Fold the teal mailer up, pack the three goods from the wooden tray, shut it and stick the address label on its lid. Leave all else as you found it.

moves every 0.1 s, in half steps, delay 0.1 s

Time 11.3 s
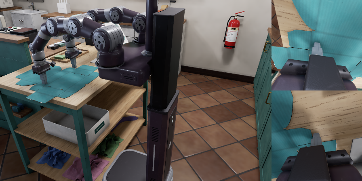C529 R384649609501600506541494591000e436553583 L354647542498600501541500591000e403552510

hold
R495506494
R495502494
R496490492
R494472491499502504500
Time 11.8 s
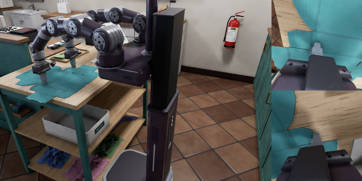C529 R383649609501600507541493591000e436553583 L354647542498600500541501591000e403553510

R493456485497502505500
R489452478494500505500
R485454470485500507500
R480458459478500511500
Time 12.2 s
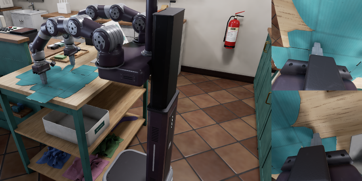C529 R383641607499600505541496591000e437546582 L354647542498600500541501591000e403552510

R475466448471500514500
R469478439465500515500
R466490437464500516500
R468500438466500517500 L503516500
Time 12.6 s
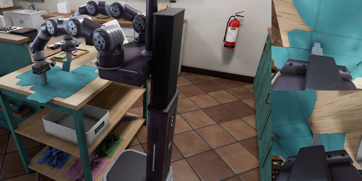C529 R379634597491599486541516590000e438541583 L354647542498600500541501591000e403553510

R469516439476500513500
R472530443488500506500
R476536454495500504500
R483536468
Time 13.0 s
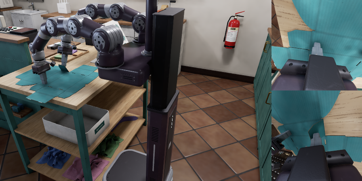C529 R373637585484594470539534585000e436546581 L354647542498600500541500591000e403552510

R493536485503500500500
R500536497507500497500
R500530500507500497500
R500522500
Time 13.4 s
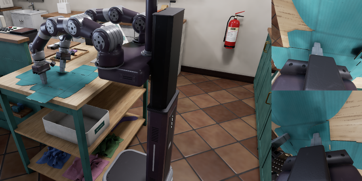C529 R371646581484595472539532586000e434554578 L354647542498600500541500591000e403552510

R500516500503500500500
hold
hold
hold
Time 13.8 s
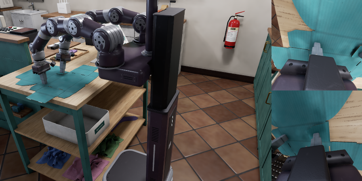C529 R371646581485595473539531587000e434554578 L354647542498600501541500591000e403552510

hold
R500510500
R496492492
R491468481 L503512500
R484446467 L499482494
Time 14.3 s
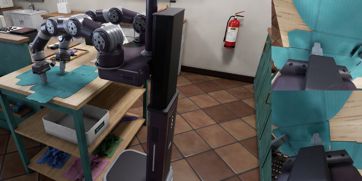C529 R370644579485595473540531587000e434551577 L354647542498600500541500591000e403552510

R483442458503500500500 L492454480
R491466471515500493500 L479452451499500502500
R502494490525500488500 L469476422496500502500
R509514509531500490500 L462494412494500501500
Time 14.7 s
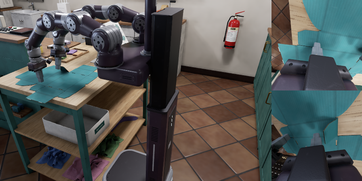C529 R367637574488597480540523589000e433545572 L350640535498600500541501591000e402545507

R511522520532500493500 L461500413494500501500
R512532521526500494500 L469516429494500501500
R512538518520500497500 L479528451
R507534510 L490530476
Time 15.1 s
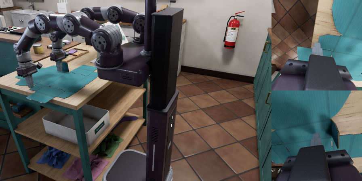C529 R369643577493600500541503591000e432548567 L343642518498600496541504591000e398545499

R504526505504502501500 L500526493
R503524502 L506520502499502502500
R504524501 L505512506
R504516501 L508504516
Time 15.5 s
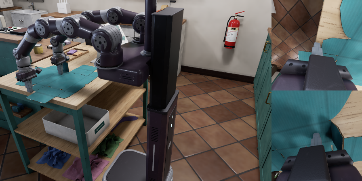C529 R369648578493600504542500591000e431553566 L342647517497600496542505591000e397551498

L513504526
L511504522
hold
R504516498 L508504513
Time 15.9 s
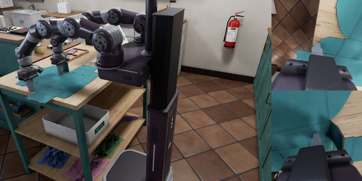C529 R369648578493600504542499591000e431554566 L343647519496600495542506591000e397551499

hold
L508502513
L507488510502498497500
L507472507
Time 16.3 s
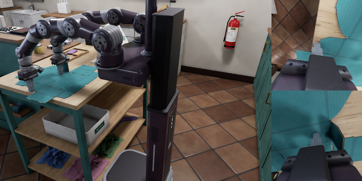C529 R369648578493600504542499591000e431554566 L343647519496600494542507591000e397551499

L510458514503500495500
L512454521506500495500
L517456532515500493500
L520460541522500489500
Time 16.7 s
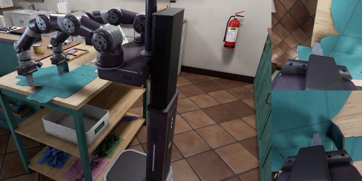C529 R369648578493600504542499591000e431554566 L344639521498600497541503591000e398545499

L526468553530500485500
L531478561534500483500
L529488562536500484500
L529500562536500484500
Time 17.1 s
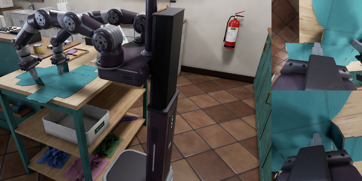C529 R369648578493600504542499591000e431554566 L349632532508598518540480589000e398540498

L529518562525500488500
L527532558512500494500
L524538546
L517536532
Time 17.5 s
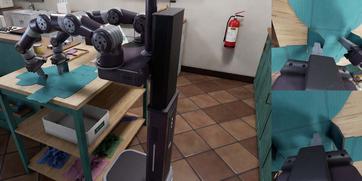C529 R369648578493600504542499591000e431554566 L355637544515594532539465585000e398545500

L508536513499500502500
L502538501495500504500
L501532498493500503500
L501520498496500502500
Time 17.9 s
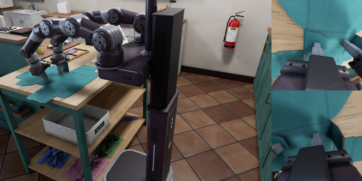C529 R369648578493600504542499591000e431554566 L356645547513595530539467586000e399552503

L501514498
hold
hold
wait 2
R507510497 L502510501
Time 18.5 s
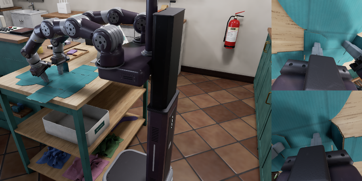C529 R369648578493600504542500591000e431554566 L356645547513595529539468586000e399553504

R513480495 L504490508
R528448488 L509466519
R553438476 L519444533499500502500
R589458467 L532436535
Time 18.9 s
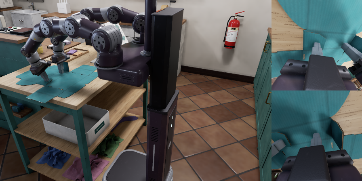C529 R371644577493600504542500591000e432546566 L356643549513595528539469586000e400550505

R609478481498500496500 L551460497
R610490504499498492500 L568490452
R605500525498500489500 L575506428496500499500
R603506538499500487500 L577510425490500500500
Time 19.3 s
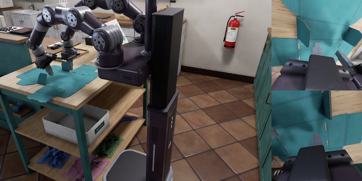C529 R394638575495600503541499591000e441525566 L368635546512595528539470587000e406532504

R604508544499500487500 L582512428482502502500
R605508542499500487500 L587512432475502504500
R605506542499500487500 L589510433470502504500
R602508543499500487500 L586512433470502504500
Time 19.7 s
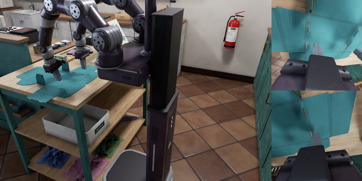C529 R412639583502600503541497591000e445521572 L383638533510598517540480589000e411524503

R586522534498500489500 L574522440473502503500
R564536523499500492500 L561532452478500504500
R536536511e489524522 L535532471486500502500e508510513
R510526502 L512526489
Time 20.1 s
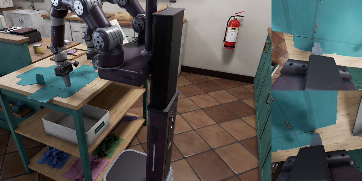C529 R430644590509600501541495591000e449522579 L399642522507600499541498591000e417521506

R501518498 L502526497
R500514493 L502524497
R493506478 L501514498
R485506462
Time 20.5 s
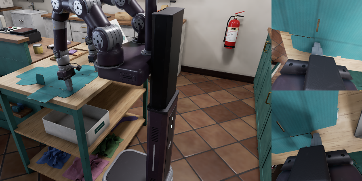C529 R431648591510600501541495591000e447525581 L401647521507600497541500591000e416525508

R486506468
R498500499500500500510 L497500498500500500500
R499500502497500500505
R498500499497500500500
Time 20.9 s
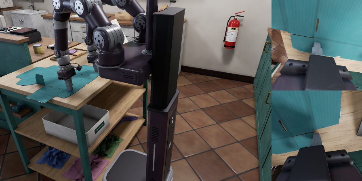C529 R430648589510599503541493591002e446525578 L400647520505600496541502591000e416525508

hold
hold
R505502496497500500500 L501508498
R507504493496500499500 L501514498
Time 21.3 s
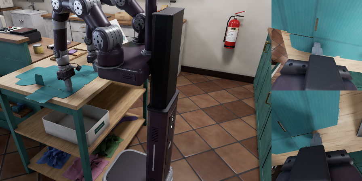C529 R430648589510599502541494591000e446525578 L400647520506600496541501591000e416525508

R505504486
R501504481
R499504484
L503514500
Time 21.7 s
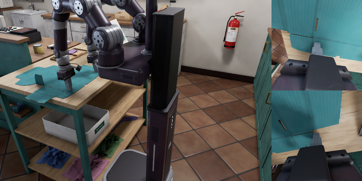C529 R430648587510600501541495591000e446525578 L400647520505600496541501591000e416525508

hold
hold
R502490490
R504472488
